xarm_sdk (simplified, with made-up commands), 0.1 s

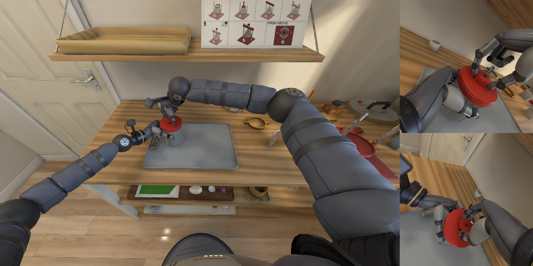R 613 55 152, 0 1 -100, 89 46 1, 29, tips 13 24 124, 24 67 125, 6 69 125, -10 41 63, -21 39 57. L 615 58 86, 0 -94 -34, -100 0 0, 88, tips 15 6 125, 21 -97 126, 4 -97 126, -13 -96 123, -28 -93 108. Camera 129 -12 554, 68 -10 -72, -15 -99 0
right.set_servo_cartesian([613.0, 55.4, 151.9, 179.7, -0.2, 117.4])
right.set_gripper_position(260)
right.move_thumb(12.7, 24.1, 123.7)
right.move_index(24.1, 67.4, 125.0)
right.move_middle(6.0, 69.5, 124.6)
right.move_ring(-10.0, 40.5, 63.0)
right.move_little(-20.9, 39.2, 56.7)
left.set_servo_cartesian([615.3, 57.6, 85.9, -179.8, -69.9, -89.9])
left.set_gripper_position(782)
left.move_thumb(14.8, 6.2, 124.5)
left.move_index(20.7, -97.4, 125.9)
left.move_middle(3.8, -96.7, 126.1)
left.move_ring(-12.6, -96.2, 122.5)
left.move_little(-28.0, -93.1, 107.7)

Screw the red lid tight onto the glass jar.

right.set_servo_cartesian([614.1, 54.9, 151.7, 179.8, 0.1, 102.5])
right.set_gripper_position(125)
right.move_thumb(19.7, 61.0, 109.7)
right.move_index(21.2, 48.7, 119.2)
right.move_middle(5.1, 50.9, 117.6)
right.move_ring(-10.0, 40.5, 60.7)
right.move_little(-20.4, 39.7, 54.8)
left.set_servo_cartesian([615.5, 58.0, 85.6, -180.2, -70.0, -89.5])
left.set_gripper_position(650)
left.move_thumb(15.3, -29.8, 126.4)
left.move_index(20.7, -80.8, 127.9)
left.move_middle(3.9, -79.3, 125.1)
left.move_ring(-12.0, -89.7, 123.4)
